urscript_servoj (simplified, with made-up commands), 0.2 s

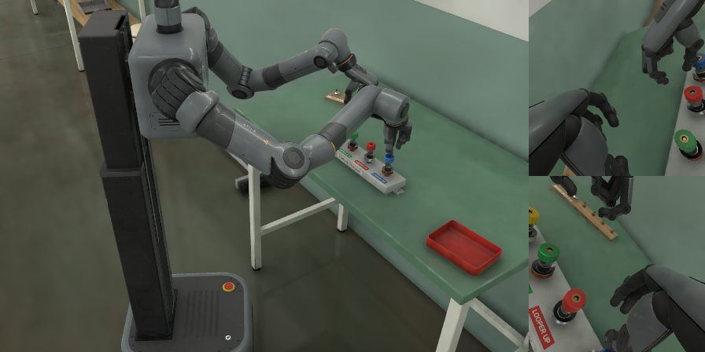R joints 51 27 -43 82 59 -64 -9, 660 -5 94, 0 0 -100, 56 83 1, 31, tips 13 27 122, 26 75 124, 6 75 124, -13 40 66. L joints 25 25 -19 112 22 -89 24, 601 163 146, 0 -1 -100, -98 19 0, 24, tips 17 -18 108, 26 -74 109, 6 -44 75, -13 -40 67. Torso joints 696. Base. Camera 237 -1313 946, 3 81 -58, 100 -4 -1
right: servoj([0.8840, 0.4683, -0.7472, 1.4254, 1.0327, -1.1188, -0.1597])
right: rq_move(172)
right: set_thumb([0.013, 0.027, 0.122])
right: set_index([0.026, 0.075, 0.124])
right: set_middle([0.006, 0.075, 0.124])
right: set_ring([-0.013, 0.040, 0.066])
left: servoj([0.4369, 0.4328, -0.3315, 1.9571, 0.3772, -1.5521, 0.4194])
left: rq_move(191)
left: set_thumb([0.017, -0.018, 0.108])
left: set_index([0.026, -0.074, 0.109])
left: set_middle([0.006, -0.044, 0.075])
left: set_ring([-0.013, -0.040, 0.067])
set_torso([0.696])
set_base([0.000, 0.000, 0.0000])

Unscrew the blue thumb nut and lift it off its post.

right: servoj([0.8443, 0.5058, -0.7345, 1.4799, 1.0321, -1.1257, -0.1522])
right: rq_move(153)
right: set_thumb([0.020, 0.019, 0.124])
right: set_middle([0.006, 0.076, 0.124])
right: set_ring([-0.013, 0.041, 0.066])
left: servoj([0.4433, 0.4300, -0.3360, 1.9516, 0.3749, -1.5535, 0.4221])
left: set_index([0.027, -0.074, 0.109])
left: set_ring([-0.013, -0.040, 0.066])
set_base([0.000, 0.000, 0.0009])
